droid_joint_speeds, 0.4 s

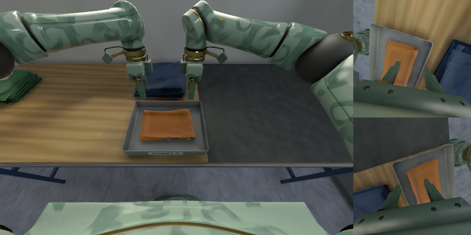R joints 102 16 -89 78 -119 119 117, 509 -56 151, -17 1 -99, -98 6 17, 60. L joints 109 26 -99 84 143 -111 6, 513 127 150, -17 -1 -99, 98 5 -17, 60. Torso joints 289. Base. Head 0 55. Camera 158 0 473, 57 0 -82, 0 -100 0

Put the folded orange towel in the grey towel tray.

[0.04, 0.51, 0.18, 0.78, -0.13, 0.12, 0.48, 0.36, 0.26, 0.45, -0.05, 0.66, -0.04, 0.10, 0.43, 0.36, -0.003, 0.000, 0.000, 0.000, 0.00, 0.00]
